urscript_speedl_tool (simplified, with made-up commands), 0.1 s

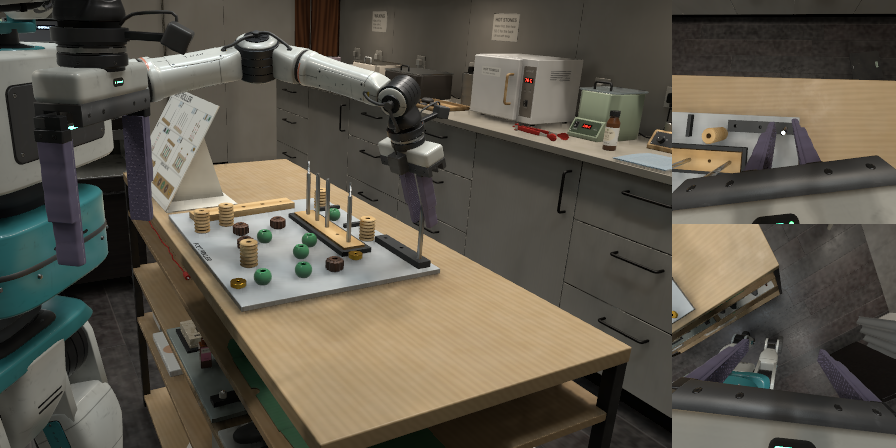R -231 219 607, 0 100 0, -18 0 -98, 128. L 186 379 1161, 27 94 21, 61 0 -79, 30. Base. Camera 493, 1 32 95, 100 -3 0

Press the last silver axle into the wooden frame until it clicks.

right: speedl(in_tool([0.000, 0.000, 0.000, 0.00, 0.00, 0.00]), a=5)
right: rq_move(0)
left: speedl(in_tool([-0.002, -0.001, 0.007, 0.00, 0.00, 0.00]), a=5)
left: rq_move(255)
set_base([0.000, 0.000, 0.00])
